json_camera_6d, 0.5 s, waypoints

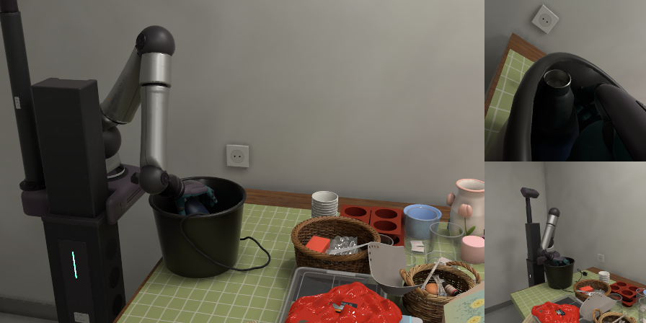R -135 145 1693, 21 81 55, 52 -57 64, 83, tips 15 -2 124, 21 96 125, 4 97 125, -13 93 122, -28 94 107. Camera 865, -2 -93 -36
{"arm": {"position": [-0.135, 0.145, 1.693], "rotation": [-0.829, -0.149, 0.540, 0.517, -0.572, 0.637], "gripper": 0.083, "thumb": [0.015, -0.002, 0.124], "index": [0.021, 0.096, 0.125], "middle": [0.004, 0.097, 0.125], "ring": [-0.013, 0.093, 0.122], "little": [-0.028, 0.094, 0.107]}}

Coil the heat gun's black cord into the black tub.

{"arm": {"position": [-0.150, 0.024, 1.624], "rotation": [-0.831, -0.148, 0.536, 0.515, -0.569, 0.641], "gripper": 0.079, "thumb": [0.015, 0.001, 0.124], "index": [0.021, 0.094, 0.126], "middle": [0.004, 0.094, 0.125], "ring": [-0.013, 0.093, 0.122], "little": [-0.027, 0.095, 0.107]}}
